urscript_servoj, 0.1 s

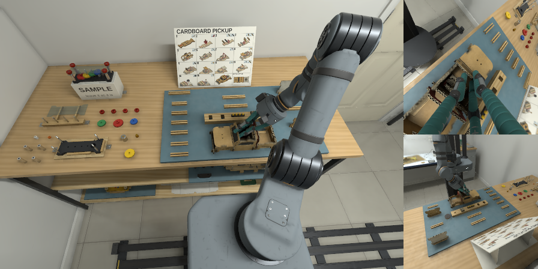R joints 30 -6 34 131 36 52 -83, 455 -25 97, 0 59 -81, 0 81 59, 18. Torso joints 775. Base. Camera 10 165 776, 54 -3 -84, -6 -100 0
servoj([0.5285, -0.0983, 0.5933, 2.2788, 0.6294, 0.9016, -1.4540])
rq_move(218)
set_torso([0.775])
set_base([0.000, 0.000, 0.0000])

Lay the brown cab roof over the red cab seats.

servoj([0.5331, -0.0997, 0.5853, 2.2712, 0.6112, 0.9145, -1.4421])
rq_move(206)
